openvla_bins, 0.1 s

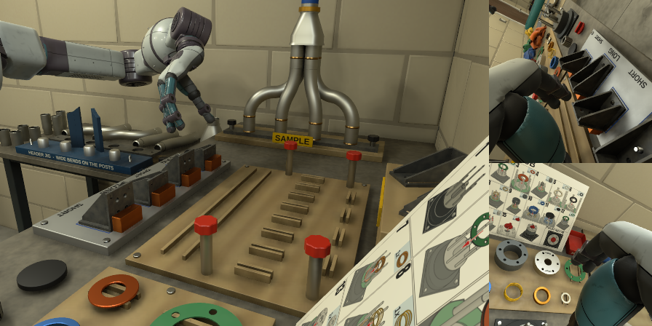R -341 -101 186, -2 94 33, 70 25 -67, 119, tips 21 -14 152, 30 130 154, 6 130 155. L -116 -97 797, 37 93 4, 41 -21 89, 119, tips 21 14 152, 34 -130 153, 9 -130 155. Base. Camera 295, 2 -94 -33

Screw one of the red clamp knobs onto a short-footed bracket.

128 128 128 128 128 128 255 128 128 128 128 128 128 128 128 128 129 130 123 128 122 128 255 128 125 128 128 130 129 129 129 128 128 128 128
